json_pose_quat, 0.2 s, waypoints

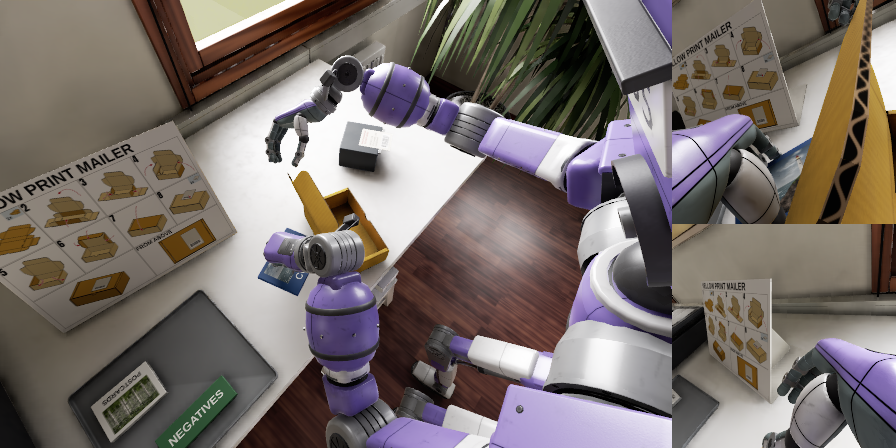R 649 -117 936, -24 74 -63, 97 15 -19, 42, tips 15 19 124, 21 75 126, 4 75 125, -12 76 122. L 530 41 832, 8 -8 -99, -99 -15 -7, 64, tips 15 8 124, 15 -98 126, 6 -44 63, -10 -42 56. Base. Camera 302 250 1464, 26 -46 -85, -85 -53 3
{"right": {"position": [0.649, -0.117, 0.936], "rotation": [0.377, -0.619, -0.658, -0.208], "gripper": 0.042, "thumb": [0.015, 0.019, 0.124], "index": [0.021, 0.075, 0.126], "middle": [0.004, 0.075, 0.125], "ring": [-0.012, 0.076, 0.122]}, "left": {"position": [0.530, 0.041, 0.832], "rotation": [0.005, 0.758, -0.650, 0.058], "gripper": 0.064, "thumb": [0.015, 0.008, 0.124], "index": [0.015, -0.098, 0.126], "middle": [0.006, -0.044, 0.063], "ring": [-0.010, -0.042, 0.056]}, "base": [0.000, 0.000, 0.000]}

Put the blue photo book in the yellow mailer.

{"right": {"index": [0.021, 0.076, 0.125]}, "left": {"rotation": [0.007, 0.757, -0.650, 0.062], "gripper": 0.049, "thumb": [0.016, -0.017, 0.126], "index": [0.015, -0.080, 0.129]}}
